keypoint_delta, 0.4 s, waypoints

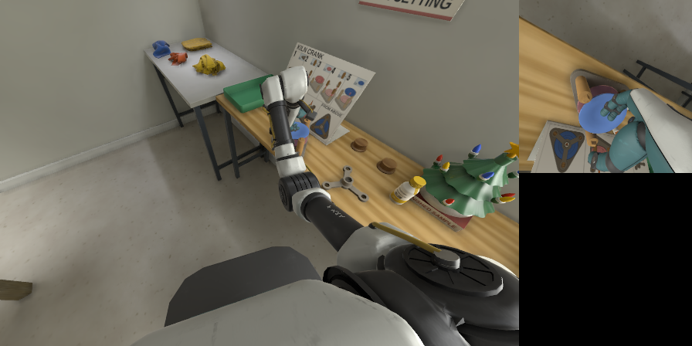R 173 426 592, 67 53 52, -60 80 -3, 57, tips 15 11 124, 24 82 126, 7 82 125, -10 40 66, -21 40 59. Base. Camera 615, 0 79 61, 100 0 0

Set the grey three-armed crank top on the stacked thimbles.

R582484492471584469429536484t500500500i500500500r500500499l500500500 B500500500
